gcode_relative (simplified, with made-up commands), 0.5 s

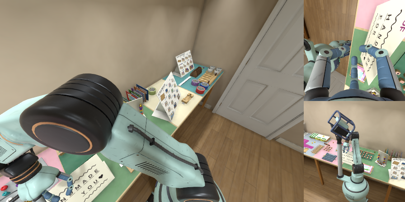R 296 356 221, -43 2 -90, 85 -32 -42, 29, tips 0 -22 147, 19 11 147, -19 11 146. Base. Camera 28 150 741, 51 -54 -67, -73 -69 0

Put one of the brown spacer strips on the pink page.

G91 G1 X-29.4 Y128.1 Z-42.6 A-1.4 B-10.2 C9.3 S28.1
